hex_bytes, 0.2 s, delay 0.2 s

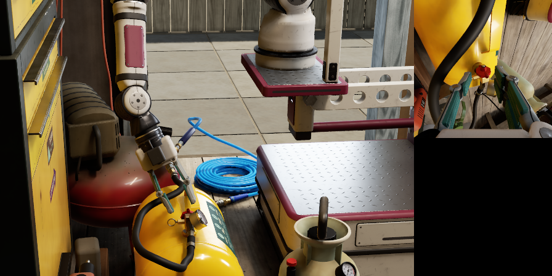R -60 680 1437, 43 87 -25, 90 -42 12, 44. Camera 1015, 0 34 94, 100 0 0

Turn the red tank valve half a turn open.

7FF7ED89F7D67F380AA1F
